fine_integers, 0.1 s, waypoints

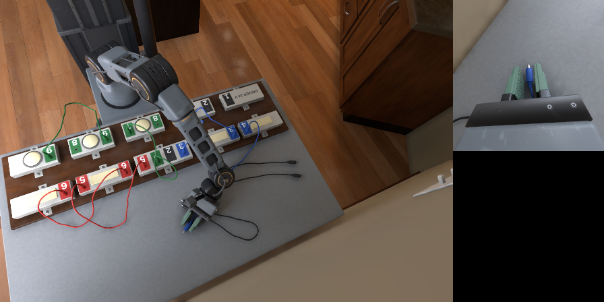R 650 60 10, 46 -75 -47, -85 -52 0, 22. Base. Camera 774 31 867, -33 26 -91, 41 91 11
65030,6002,1040,20392,-11382,12191,2189,0,0,0

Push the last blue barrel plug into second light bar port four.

65069,5983,911,20406,-11375,12165,0,5,0,2
